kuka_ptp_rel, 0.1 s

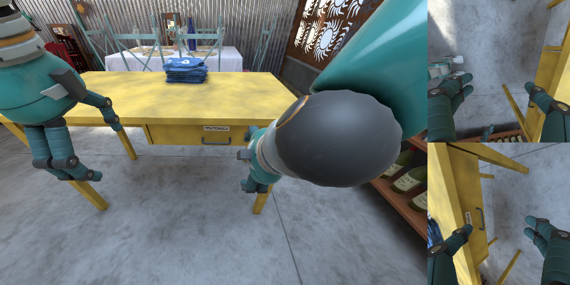R joints 100 30 -125 119 -153 68 140, 427 -83 797, 63 2 -78, -78 0 -63, 90, tips 0 -54 146, 12 53 147, -12 52 147. L joints 113 62 -125 128 -108 48 93, 382 197 880, 20 1 -98, 98 0 20, 90, tips 0 54 145, 12 -52 147, -12 -53 147. Torso joints 483. Base. Head 0 40. Camera 193 0 1048, 77 0 -64, 0 -100 0

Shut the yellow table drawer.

R: PTP_REL {A1 1.52, A2 2.51, A3 0.03, A4 2.18, A5 2.03, A6 -2.00, A7 -1.56}
R: GRIP(90.5)
L: PTP_REL {A1 -0.06, A2 -0.22, A3 0.17, A4 0.31, A5 -0.73, A6 0.29, A7 0.92}
